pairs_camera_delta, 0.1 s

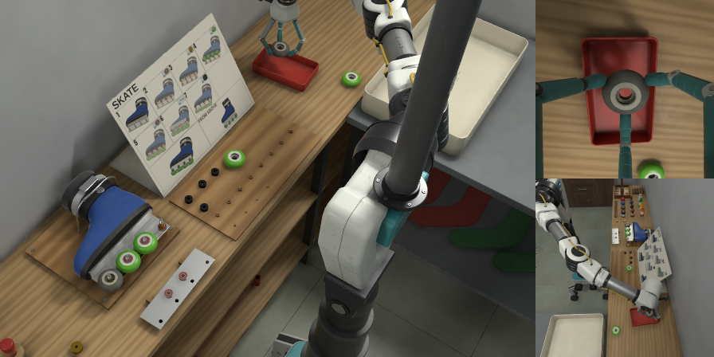R 36 -388 2055, -7 51 86, 85 -41 32, 52, tips 0 -31 199, 28 17 199, -28 18 199. Base. Camera 1487, 4 -60 -80

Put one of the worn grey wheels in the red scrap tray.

position x=-1 y=+8 z=+12 rotation rx=+0.6 ry=+0.0 rz=+0.0 grip=-15 thumb thumb_x=+0 thumb_y=+9 thumb_z=-2 index index_x=-15 index_y=-7 index_z=-4 middle middle_x=+14 middle_y=-8 middle_z=-4 | base forward=+0 left=+0 turn_left=+0.0
